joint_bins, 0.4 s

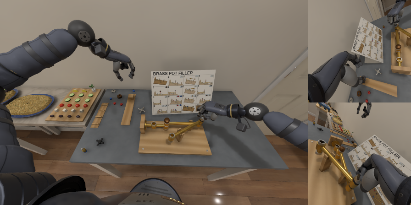R joints 57 69 -70 111 110 -35 -36, 488 -178 145, 8 33 -94, 48 81 33, 0, tips 21 44 80, 17 48 124, 6 43 74, -10 40 66, -22 39 60. L joints 100 60 -83 103 100 -67 -1, 542 222 321, 0 -1 -100, -71 71 0, 34, tips 15 -22 124, 24 -71 125, 6 -71 126, -10 -41 65, -21 -39 59. Torso joints 760. Base. Camera 130 14 610, 67 11 -74, 16 -99 0

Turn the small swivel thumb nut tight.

123 131 137 113 149 117 103 0 128 128 128 128 128 128 128 128 128 128 128 128 128 128 128 128 127 128 127 128 128 128 89 128 128 128 128 128 128 128 128 128 128 128 128 128 128 128 128 128 128 128
